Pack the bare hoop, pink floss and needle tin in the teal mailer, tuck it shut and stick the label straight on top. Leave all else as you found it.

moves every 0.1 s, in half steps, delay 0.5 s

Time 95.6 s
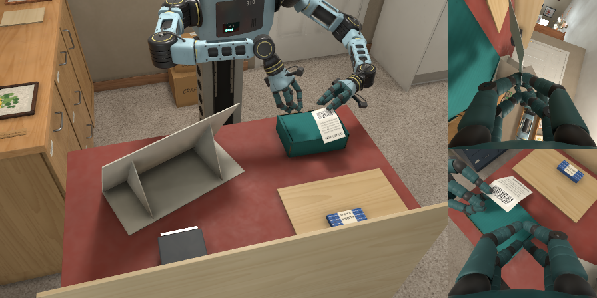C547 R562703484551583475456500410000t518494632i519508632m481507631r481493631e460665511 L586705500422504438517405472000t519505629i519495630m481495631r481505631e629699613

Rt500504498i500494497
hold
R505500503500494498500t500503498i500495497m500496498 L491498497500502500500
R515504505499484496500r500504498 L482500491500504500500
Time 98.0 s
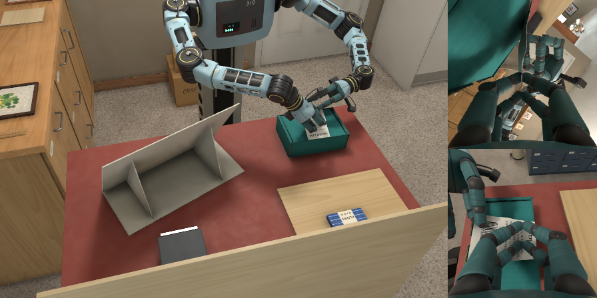C547 R581718484566574512517500402000t518494631i519507631m481507630r481494630e477679514 L582710504416509447525419447000t519505629i519495630m481495631r481505631e630697610

R498512500 Lt500477486i500539465
hold
Rm500498500
R498510500t500502499
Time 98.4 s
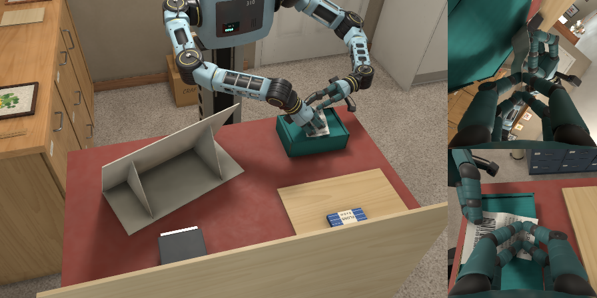C547 R581720484566574511517500402000t518494631i519507631m481506630r481494630e477680514 L582710504416510447524419447000t519505629i519495630m481495631r481505631e630697610

R494498499r500502499
R489486498
R477478496i500497498
R461474495m500498499 Lt500482490i500534473m500535473r500466473
R437482491 Lt500487494i500527481m500528482r500472482
R425494489 Lt500492497i500521487m500521488r500479488
